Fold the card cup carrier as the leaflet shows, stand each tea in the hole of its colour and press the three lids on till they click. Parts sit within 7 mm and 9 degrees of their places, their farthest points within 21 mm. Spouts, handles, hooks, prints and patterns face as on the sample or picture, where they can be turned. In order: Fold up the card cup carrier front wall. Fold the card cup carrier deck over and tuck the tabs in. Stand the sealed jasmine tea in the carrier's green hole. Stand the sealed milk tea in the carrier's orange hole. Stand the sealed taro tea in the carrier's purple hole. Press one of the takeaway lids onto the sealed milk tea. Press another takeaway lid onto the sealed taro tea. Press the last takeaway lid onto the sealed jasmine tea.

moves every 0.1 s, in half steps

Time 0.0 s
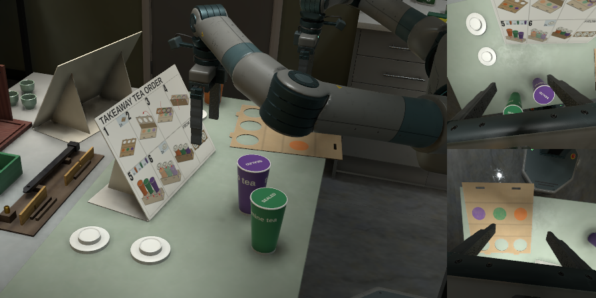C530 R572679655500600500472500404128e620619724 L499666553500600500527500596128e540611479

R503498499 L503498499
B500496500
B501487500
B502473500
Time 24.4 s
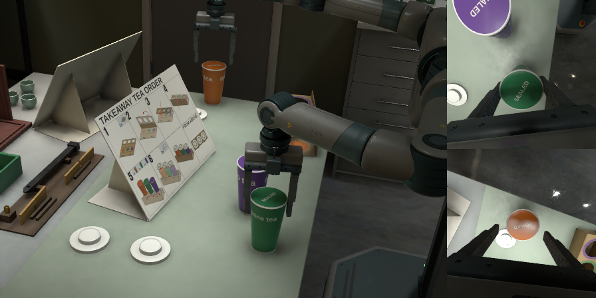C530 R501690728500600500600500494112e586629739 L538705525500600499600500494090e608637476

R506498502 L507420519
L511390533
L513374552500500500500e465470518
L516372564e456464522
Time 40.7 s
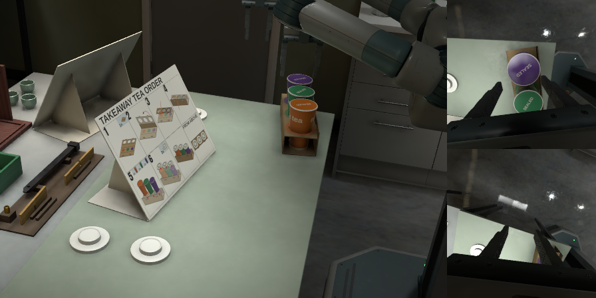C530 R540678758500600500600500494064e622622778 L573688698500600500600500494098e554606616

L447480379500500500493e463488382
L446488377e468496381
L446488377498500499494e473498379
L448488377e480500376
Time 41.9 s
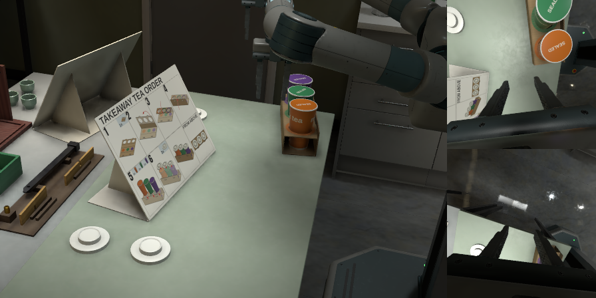C530 R540678758500600500600500494064e622622778 L544682635500600501600500494063e549605550

L447488375e529518394
L448488377e534516397
L448490377e536518402
L448490377e538520409
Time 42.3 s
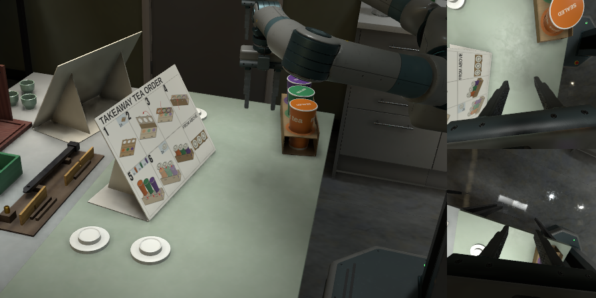C530 R540678758500600500600500494064e622623778 L535680614501600501600500494063e555608531

L447490379e539520416
L449488382e538520424
L454488392e534520437
L464492414e527514454
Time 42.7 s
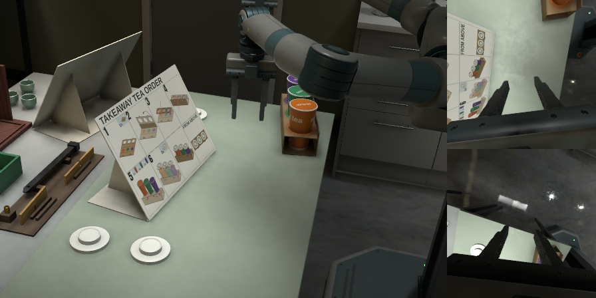C530 R540678758500600500600500494064e622622778 L527679596501600500600499494063e562612517

L475494440
L487496469
hold
L501498498499500502500
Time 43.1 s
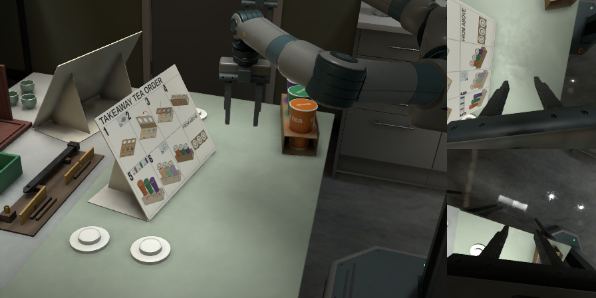C530 R540678758500600500600500494064e622622778 L522678586501600500600499494063e565613512

hold
hold
hold
hold
L504498501
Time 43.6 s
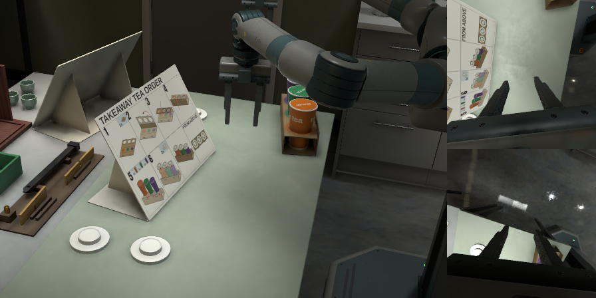C530 R540678758500600500600500494064e622622778 L522678586500600500600500494063e565613512

L503498503
hold
hold
hold
hold
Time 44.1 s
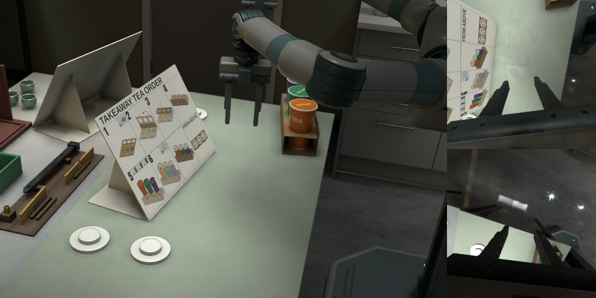C530 R540678758500600500600500494064e622622778 L522678587500600500600500494063e565613512

B503504496
B509515488
B517528478
B524540469
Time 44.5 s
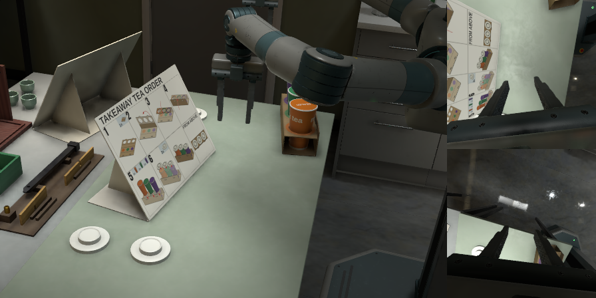C530 R540678759500600500599500489064e622622776 L515677589499600500599501489063e556613512

B529547463
B531551460
B531550460
B528545463
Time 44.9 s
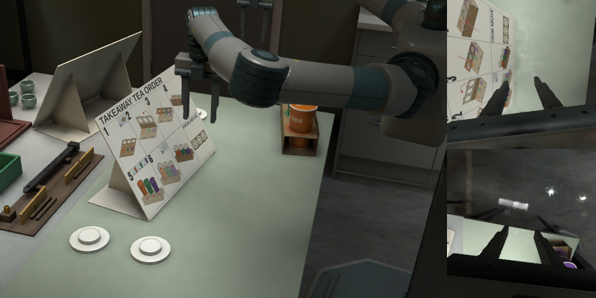C530 R536678757500600500598500478064e621622766 L492678591500600500598500478063e526613511

B523536469
B515525479
B507512490
hold
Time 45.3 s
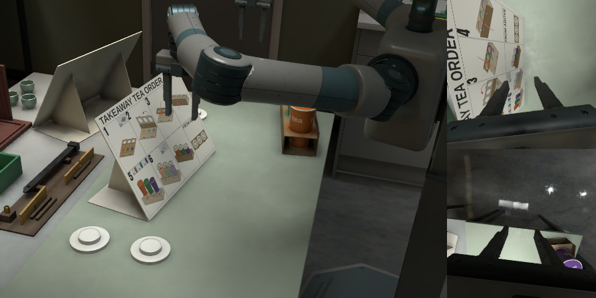C530 R535678757501600500596500473064e621622760 L482678594500600500596500473063e509613512

hold
hold
hold
hold
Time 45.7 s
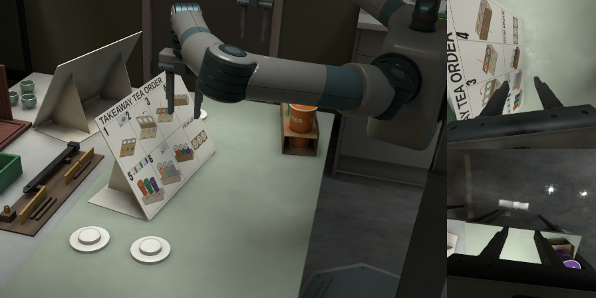C530 R536678758500600500596500473064e621622761 L483678594500600500596500473063e509613513

hold
hold
hold
hold
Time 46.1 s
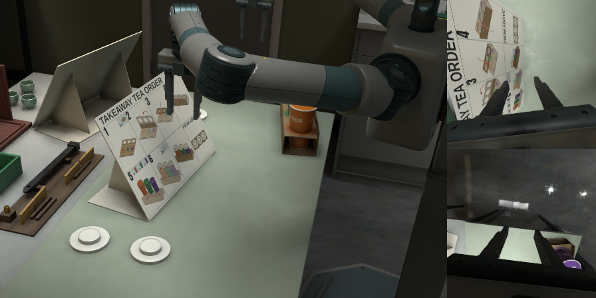C530 R536678757500600500596500473064e621622760 L483678594500600500596500473063e509613512

hold
hold
R493506487 L500502481
R480516475500498500500 L497506461500498500500
R462532453500494500500 L491514426500496500500
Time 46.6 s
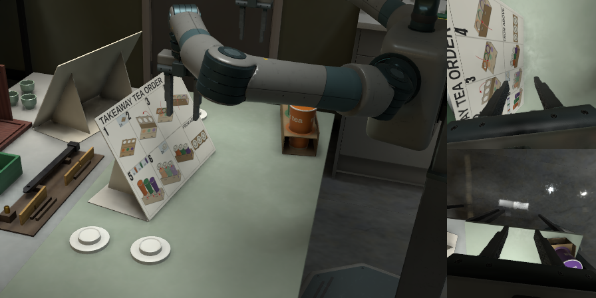C530 R535679756500600500596500473064e619623760 L483678592500600500596500473063e510613510

R443546434500492500500 L486522397500494500500
R433558419500492500500 L478530376500492500500
R427562412500492500500e419528458 L471536370500492500500e547536416
R425564412499490502500e416528453 L464540374500492500500e546532424
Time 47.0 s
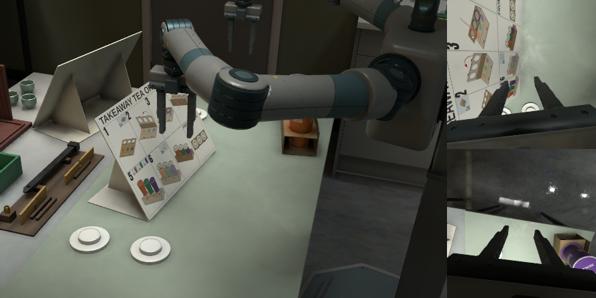C530 R524688744501600500598499478064e608627755 L479683573500600500597500477063e517620496

R424564414499490502500e415528449 L454544379500492500500
R424564414499490502500 L444544384500492500500
R426564414499492502500 L434548388497492501500
R426564414501492503500 L427552396497492501500
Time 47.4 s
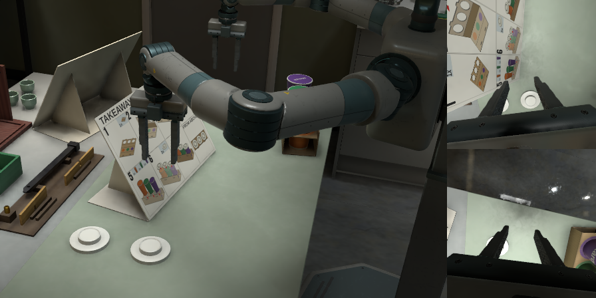C530 R511699729501600500599499484064e594632746 L469691552501600501598500482063e523625486

R426566414501492503500 L421556404497492501500
R424564414500490500500 L416560413499492502500
R426564414500490500500e417536409 L411566422499490502500
R428562415499490502500 L406570433499490502500
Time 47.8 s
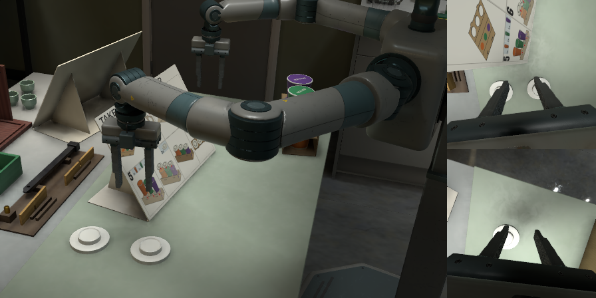C530 R499709716501600500599499488064e580639733 L457700538501600501599499486063e523629486

R432558421501492503500 L403574441499492502500
R446548437499494502500 L403572449499492504500
R462534455499496502500 L407570455499492504500e443524575
R480516475 L423556466
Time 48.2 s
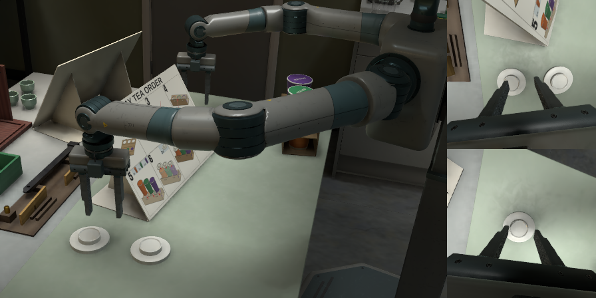C530 R486720702501600500600499493064e570644719 L438715526501600501600499492063e516633494

L444538477
L469518491499498504500
hold
L497498501
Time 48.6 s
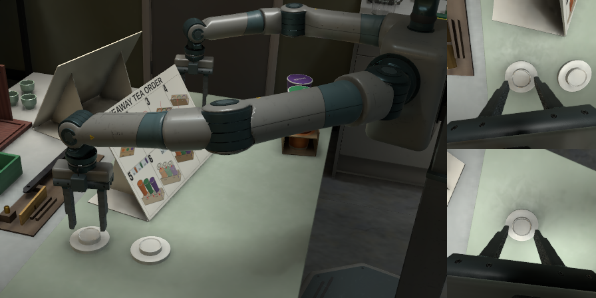C530 R485721701500600500600500494064e569645718 L430721523500600500600500494063e512636501

hold
hold
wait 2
R504498501 L503496503
R505498504 L503494505
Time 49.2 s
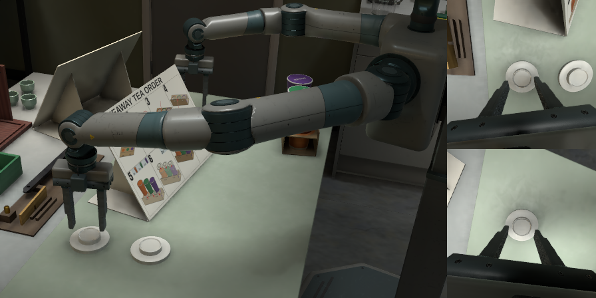C530 R485721701500600500600500494064e569645718 L430721523500600500600500494063e512635501

hold
hold
hold
hold
L506516502
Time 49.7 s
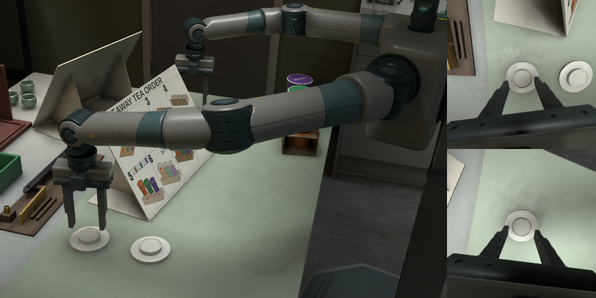C530 R485721701500600500600500494064e569645718 L430721524500600500600500494063e512635501

L506532502500500500497
L508546502
L506544500500500500497
L504530499
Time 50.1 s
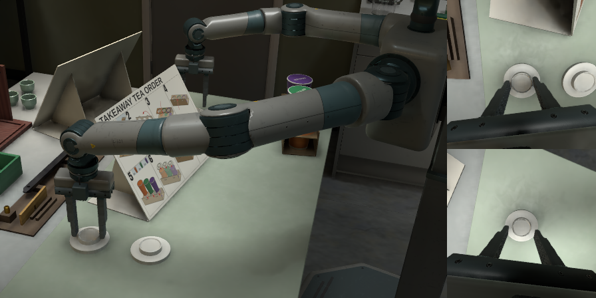C530 R485721701500600500600500493064e569645718 L431728524500600500600500494057e511638502

L504514499500500500497
R504498501
L504498501500500500497
hold
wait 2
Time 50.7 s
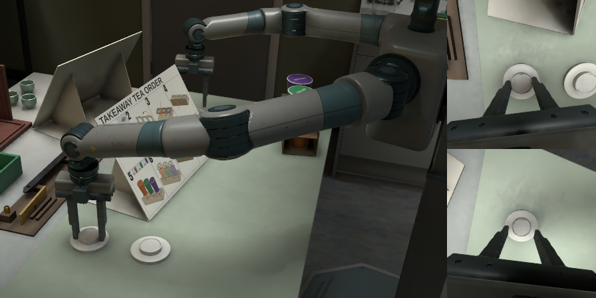C530 R485721701500600500600500493064e569645718 L431729524500600500600500494052e511639502

L504498501500500500497
L504498501500500500496
L504494501500500500508
L504480501
L508460502500500500508
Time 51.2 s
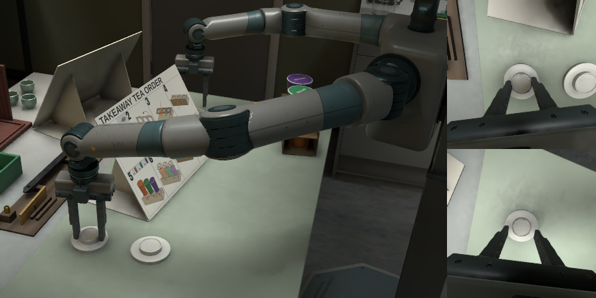C530 R485721701500600500600500494064e569645718 L431729524500600500600500494051e511639502

L527432508
L550410515e528458458
L576402524e541454442
L593404531
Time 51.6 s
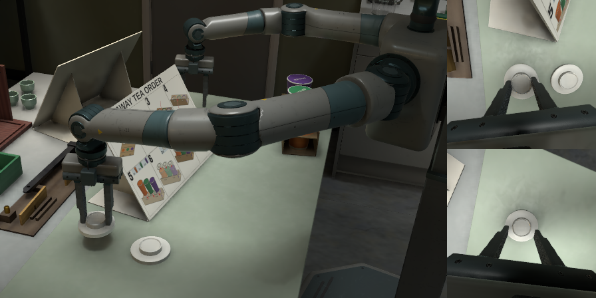C530 R485721701500600500600500494064e569645718 L437716526499600500600501494050e516633494

L603412538
L606418543499500497508
L607430554
L610444563
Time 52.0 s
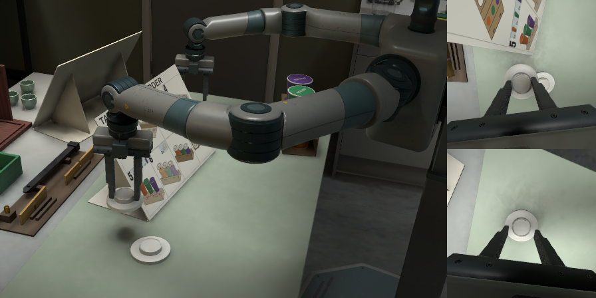C530 R486721701500600500600500493064e569645718 L454702533499600500600501494049e525629484

L611462574
L613474581
L609480588e500492500
L607482594e490482512
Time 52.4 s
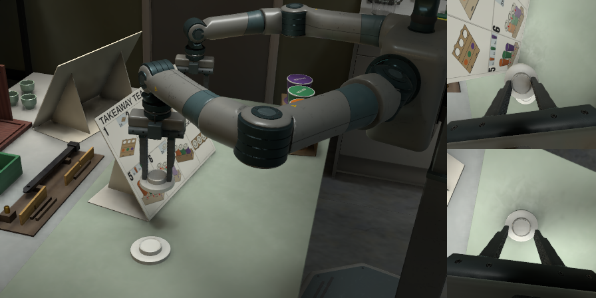C530 R486721701500600500600500493064e569645718 L473697546499600499600501494049e528629481

L602484598
L601486600
L598484602
L598484603
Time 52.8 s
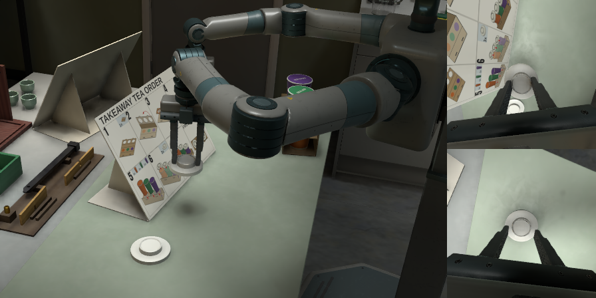C530 R485721701500600500600500493064e569645718 L489694562499600499600501494049e525626485

L597484605e454468561
L595484605
L593484606
L593484606
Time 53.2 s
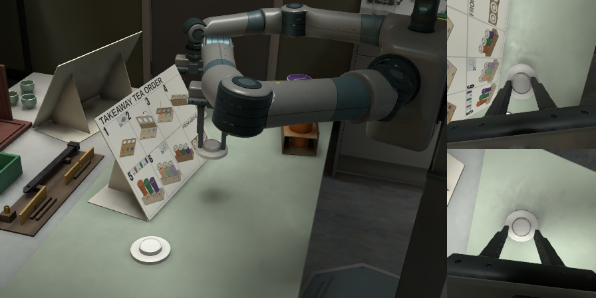C530 R485721701500600500600500494064e569645718 L505692580499600499600501494049e517620496

L592484608
L592484608e448460616
L590484607e453456626
L588484607e459456632
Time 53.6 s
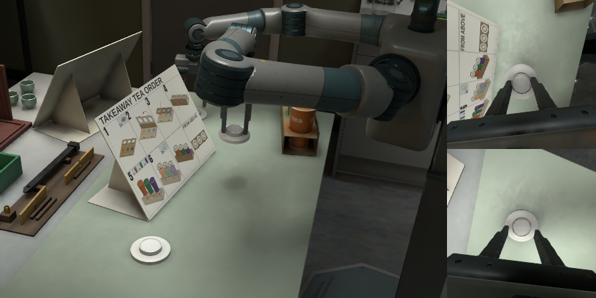C530 R485721701500600500600500494064e569645718 L520689598499600499600501494049e508613515

L588484609e464462637
L588484609e472464644
L587484611e479466648
L585484610e489468650
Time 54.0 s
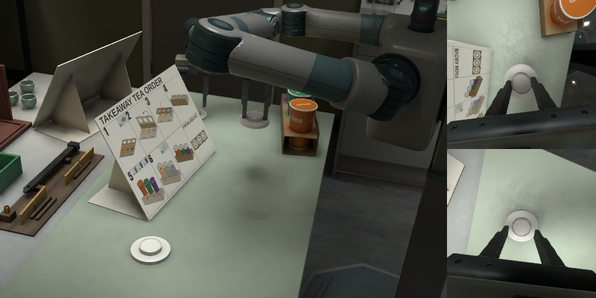C530 R485721701500600500600500494064e569645718 L535687616500600499600500494049e503606540

L583486611e500470651
L583486611e508474649
L582488613e515478647
L580490613e524484646
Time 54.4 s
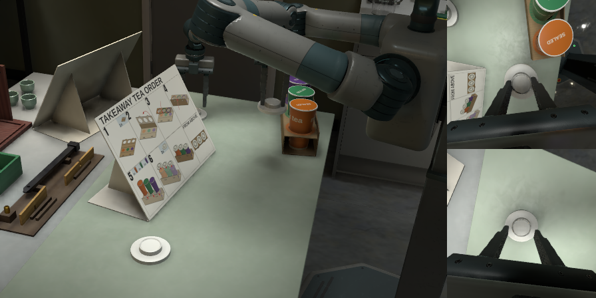C530 R486721702500600500600500494064e569645718 L549685635500600499600500494049e504600567

L579492610e530490639
L575496603e534494626
L560498583e530500599
L544498562e522504570
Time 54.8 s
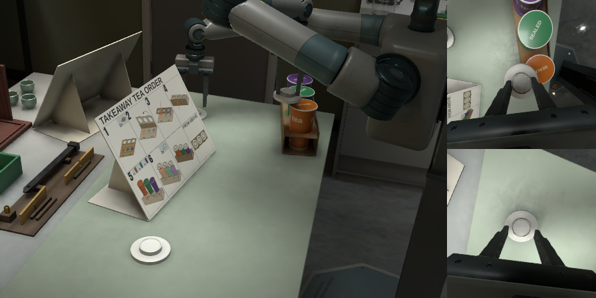C530 R486721702500600500600500494064e569645718 L560684652500600499600500494049e510598590

L525498533e510504535
Le504504514
hold
hold
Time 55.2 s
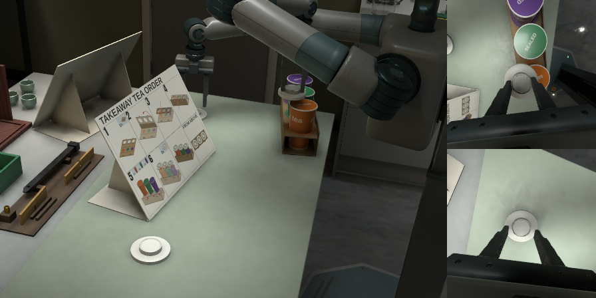C530 R486721702500600500600500494064e569645718 L564684658500600500600500494049e512598594

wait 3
L501500498
L499502496
hold
L501500496
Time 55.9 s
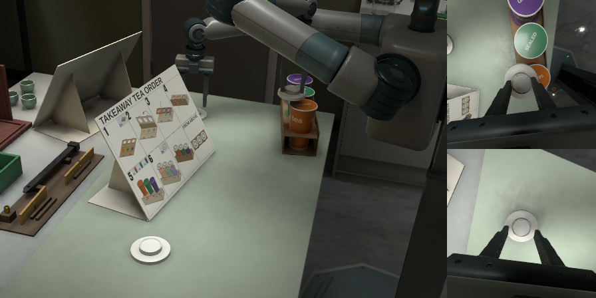C530 R486721702500600500600500493064e569645718 L564684657500600500600500494049e512598594

hold
hold
L518502495
L535508490
L553518485
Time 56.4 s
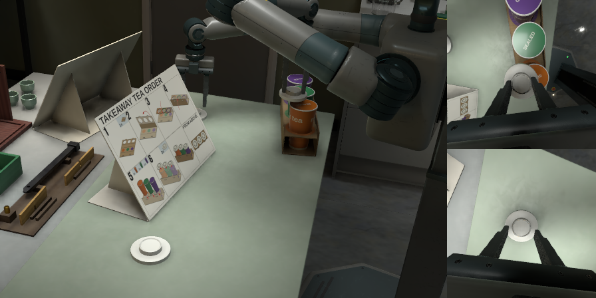C530 R486721702500600500600500493064e569645718 L566685657500600500600500494049e512598595

L559528485
L546536487
L527538494
L509536497
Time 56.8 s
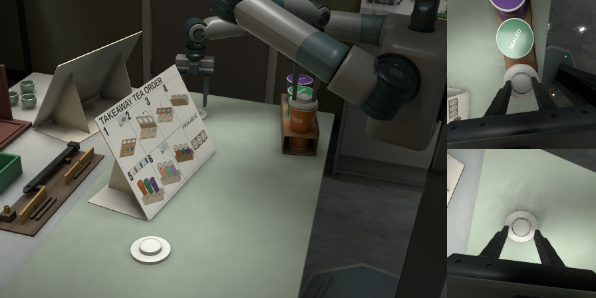C530 R486721702500600500600500493064e569645718 L574691655500600500600500494050e514600601

L503534499501500498508
L501536496500500500508
L501544496
L501544496500500500508
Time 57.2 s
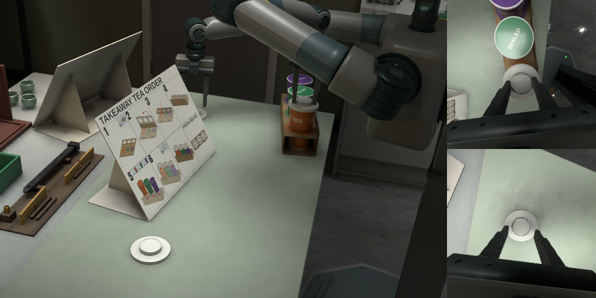C530 R486721701500600500600500494064e569645718 L574692655500600500600500494053e514601602

L503540499
L497500501499500502508
hold
hold
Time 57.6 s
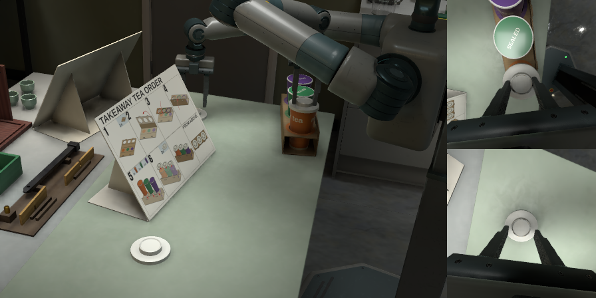C530 R486721702500600500600500493064e569645718 L574693655500600500600500494054e514602602

L500500500
hold
L501496498
L500488500
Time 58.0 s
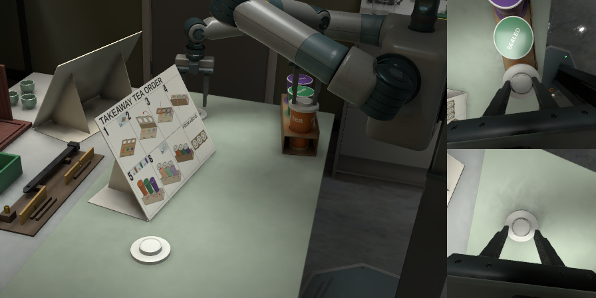C530 R486721702500600500600500494064e569645718 L574693655500600499600500494054e514601602

L500484500502500501500
hold
hold
hold
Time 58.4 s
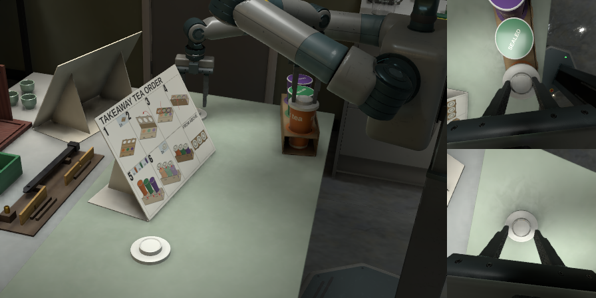C530 R486721702500600500600500494064e569645718 L574692655500600500600500494054e514600601

L501494498
hold
R503506499 L501498498
R502522501 L503506499
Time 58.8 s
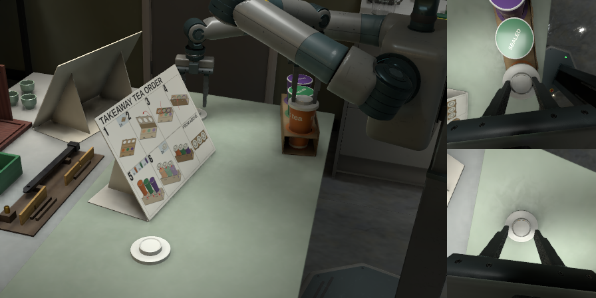C530 R486721702500600500600500493064e569645718 L574692655500600500600500494054e514600601

R503538503500500500497 L503512499
R503546503
R504540499500500500497 L503502499500500500510
R503524497 L503500499500500500509
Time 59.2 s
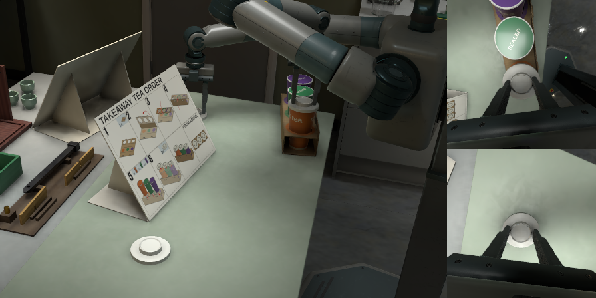C530 R486729702500600499600500493058e569650717 L574693655500600500600500494064e513601601

R501508498500500500497 L503498499
hold
R503500499500500500497 L501490498
L501474498
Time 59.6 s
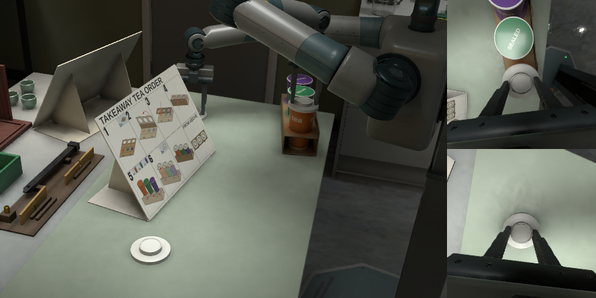C530 R486729702500600499600500493054e569650717 L574692655500600500600500494063e513601601

L491458489
L470450468
L446456444
R503500499500500500497 L424478420e459496381
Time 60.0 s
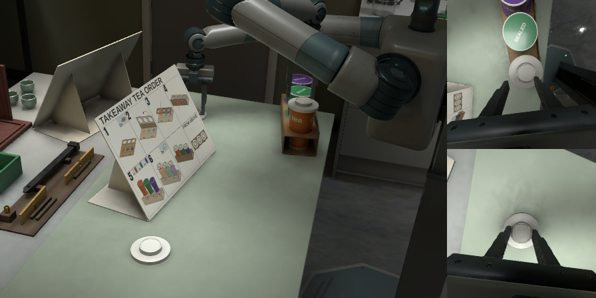C530 R486729702500600499600500493053e569650717 L568685649500600500600500494063e511598593

R501500498500500500496 L411498408
R503500499500500500508 L407516402
R503492499 L407524400499500502500
R504476499500500500508 L407528400
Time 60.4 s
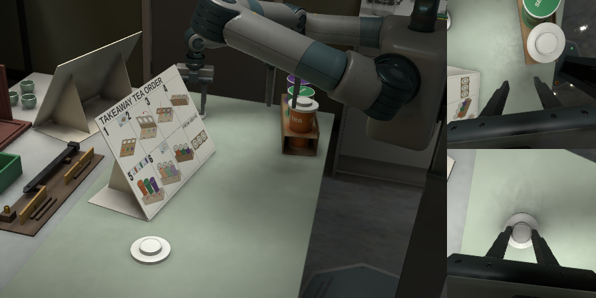C530 R486729702500600499600500493051e569650717 L552687633500600501600500494063e504601569

R517454499 L410528399
R540430500e524460543 L412526398e490542348
R568418502e543452570 L415528396e502542352
R593420504e560452583 L415528396e512542353
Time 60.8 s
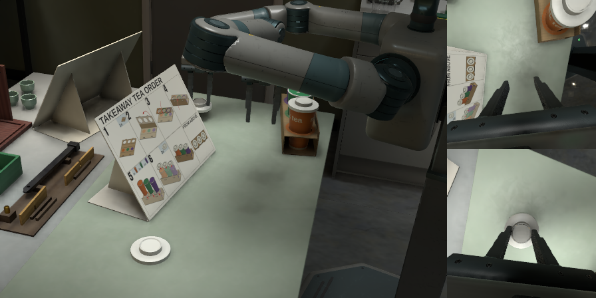C530 R492718702499600500600501493050e573644724 L536692615500600501600500494063e501608543

R610428503 L415528396e520546353
R618434503 L415528396e529548358
R620434504499500497508 L417528395e537546365
R620434504 L418528393e545542374
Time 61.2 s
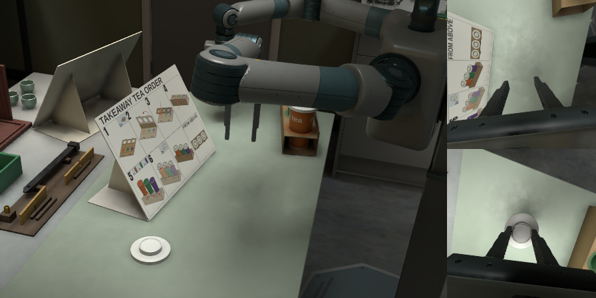C530 R509708703499600500600501493050e587637740 L523697600500600501600500494063e506616517

R623434502 L418526391
R623436502 L420526392
R620434504 L423526390
R620436504 L423528390
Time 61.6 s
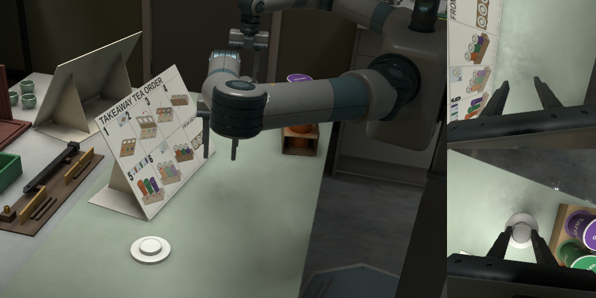C530 R532696703499600500600501493049e601632751 L507703579500600501600500494063e516624496

R620438504 L423528388
R625442503e579466541 L425528389e558528428
R625450503 L428528388e555522435
R625464503 L428526386
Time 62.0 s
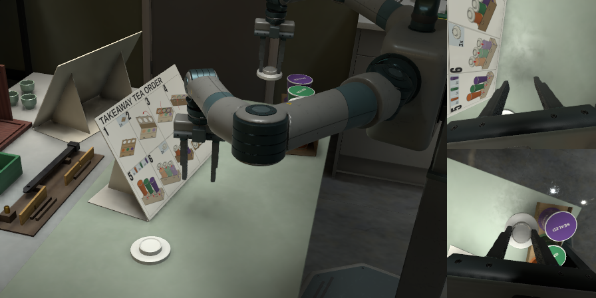C530 R552686703499600500600501493049e615626758 L494708559500600501600500494063e526630482

R614478504 L428526386
R589488502 L429526384
R560494502 L431530385
R533498502 L433532385
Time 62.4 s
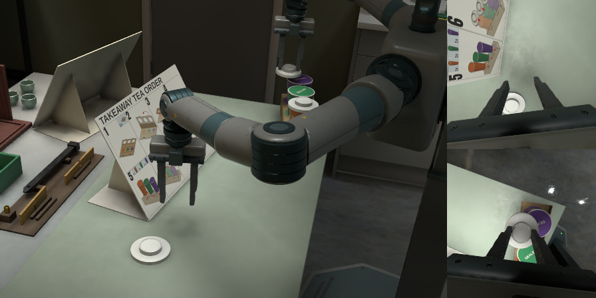C530 R566684704499600500600501493049e627625763 L482713539500600501600500494063e535634474

L435534386
L439534387
L447532400
L459524422
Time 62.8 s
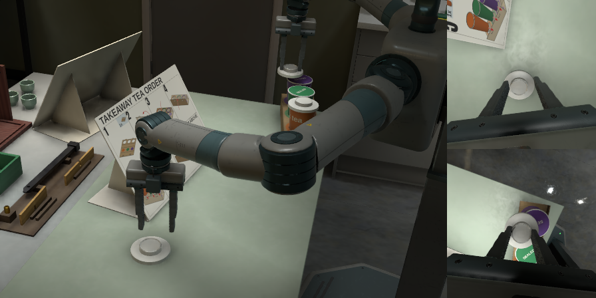C530 R567684704500600499600500493049e628625763 L471719520500600501600500494063e539637471

R502498501 L474516450
L487506475
hold
hold
